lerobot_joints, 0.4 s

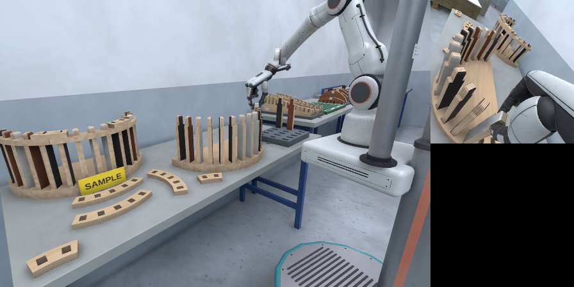R joints 11 22 98 23 74 -128, 620 41 208, 2 3 -100, 27 96 3, 7, tips 22 47 176, 22 86 177, 9 64 89, -15 61 80, -31 59 72. Torso joints 531. Base. Camera -341 849 402, 83 -47 -31, -50 -87 -2
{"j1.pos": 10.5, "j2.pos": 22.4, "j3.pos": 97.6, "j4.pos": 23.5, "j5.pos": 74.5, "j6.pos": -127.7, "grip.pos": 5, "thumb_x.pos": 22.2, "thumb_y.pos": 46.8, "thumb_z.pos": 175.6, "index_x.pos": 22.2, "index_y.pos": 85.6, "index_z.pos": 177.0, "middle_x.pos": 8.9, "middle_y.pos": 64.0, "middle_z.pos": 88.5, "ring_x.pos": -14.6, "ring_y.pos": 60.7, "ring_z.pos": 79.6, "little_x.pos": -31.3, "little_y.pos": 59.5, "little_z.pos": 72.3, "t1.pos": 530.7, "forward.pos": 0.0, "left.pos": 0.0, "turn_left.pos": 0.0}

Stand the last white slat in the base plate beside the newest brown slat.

{"j1.pos": 10.5, "j2.pos": 23.2, "j3.pos": 98.1, "j4.pos": 24.3, "j5.pos": 73.3, "j6.pos": -128.2, "grip.pos": 0, "thumb_x.pos": 23.7, "thumb_y.pos": 59.3, "thumb_z.pos": 171.6, "index_x.pos": 24.2, "index_y.pos": 73.6, "index_z.pos": 173.0, "middle_x.pos": 8.7, "middle_y.pos": 64.1, "middle_z.pos": 88.4, "ring_x.pos": -14.9, "ring_y.pos": 61.1, "ring_z.pos": 79.2, "little_x.pos": -30.6, "little_y.pos": 59.0, "little_z.pos": 72.6, "t1.pos": 530.8, "forward.pos": 0.0, "left.pos": 0.3, "turn_left.pos": 0.0}
